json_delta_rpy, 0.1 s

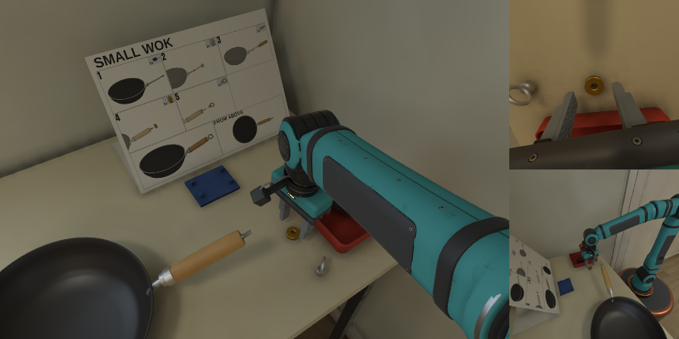R 598 -47 43, 0 0 -100, 95 30 0, 47. Camera 247 205 657, 61 -28 -74, -39 -92 3

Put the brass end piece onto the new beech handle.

{"arm": {"position": {"x": -0.7, "y": -0.1, "z": -3.1}}}
